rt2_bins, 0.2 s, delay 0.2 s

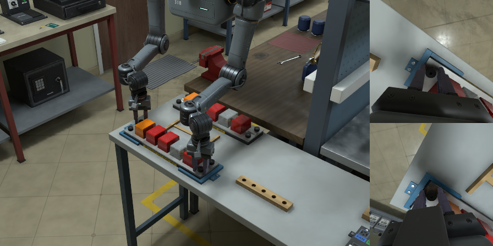R 320 -112 40, 0 0 -100, -65 76 0, 32. L 424 296 40, 0 1 -100, 32 -95 -1, 32. Base. Camera 1496 1072 1154, -65 -51 -56, -62 79 -1

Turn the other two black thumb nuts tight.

0 128 128 128 128 128 131 169 128 128 128 128 128 128 168 128 128 128
